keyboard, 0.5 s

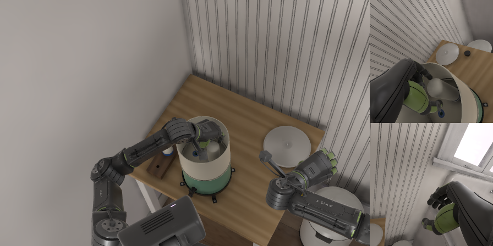R 243 1275 599, 21 85 48, 83 -42 37, 31, tips 15 24 125, 21 70 125, 4 70 125, -13 70 122, -27 72 109. L -58 1457 757, -2 100 0, -83 -1 -56, 33, tips 15 -13 124, 15 -80 125, 6 -44 74, -10 -40 66, -22 -39 59. Base. Camera 1771, -9 86 50, 99 10 0

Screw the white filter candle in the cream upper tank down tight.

L> d1 r3 i1 q43
